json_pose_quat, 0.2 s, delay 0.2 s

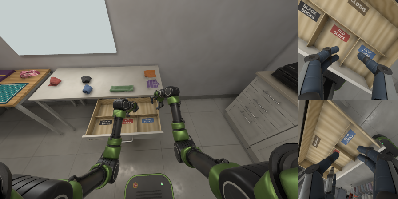R 636 -80 930, 5 20 -98, -72 -68 -17, 45, tips 0 -31 146, 12 30 147, -12 30 147. L 601 116 881, 22 12 -97, 50 -87 1, 45, tips 0 32 145, 12 -30 147, -12 -30 147. Base. Head -3 49. Camera 112 -4 1600, 66 -3 -75, -5 -100 0
{"right": {"position": [0.636, -0.080, 0.930], "rotation": [0.100, -0.915, 0.390, 0.017], "gripper": 0.045, "thumb": [0.000, -0.031, 0.146], "index": [0.012, 0.030, 0.147], "middle": [-0.012, 0.030, 0.147]}, "left": {"position": [0.601, 0.116, 0.881], "rotation": [0.029, -0.959, -0.256, -0.121], "gripper": 0.045, "thumb": [0.000, 0.032, 0.145], "index": [0.012, -0.030, 0.147], "middle": [-0.012, -0.030, 0.147]}, "base": [0.000, 0.000, 0.000], "head": [-0.049, 0.849]}

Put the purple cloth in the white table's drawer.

{"right": {"position": [0.635, -0.085, 0.931], "rotation": [0.118, -0.896, 0.428, 0.020], "thumb": [0.000, -0.032, 0.145], "index": [0.012, 0.031, 0.147]}, "left": {"position": [0.620, 0.086, 0.903], "rotation": [-0.052, -0.932, -0.355, -0.052]}, "head": [-0.051, 0.851]}
